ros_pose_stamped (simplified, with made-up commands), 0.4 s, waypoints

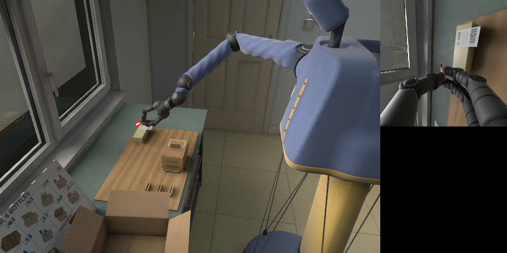R 917 -304 158, 78 1 -62, -62 -1 -78, 0, tips 0 -8 175, 15 8 177, -15 6 178. Base. Camera 396 1185 1060, 14 -84 -52, -99 -17 1
pose: {position: {x: 0.9167, y: -0.3043, z: 0.1582}, orientation: {x: -0.640, y: 0.634, z: -0.306, w: 0.308}}
gripper: {position: 0.0000}
thumb: {thumb_x: 0.0000, thumb_y: -0.0077, thumb_z: 0.1750}
index: {index_x: 0.0152, index_y: 0.0077, index_z: 0.1773}
middle: {middle_x: -0.0152, middle_y: 0.0056, middle_z: 0.1777}
base: {forward: 0.0000, left: 0.0000, turn_left: 0.000}

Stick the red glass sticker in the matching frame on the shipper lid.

pose: {position: {x: 0.8471, y: -0.2362, z: 0.1822}, orientation: {x: -0.645, y: 0.641, z: -0.294, w: 0.293}}
thumb: {thumb_x: 0.0000, thumb_y: 0.0019, thumb_z: 0.1709}
index: {index_x: 0.0152, index_y: -0.0024, index_z: 0.1733}
middle: {middle_x: -0.0152, middle_y: -0.0059, middle_z: 0.1717}
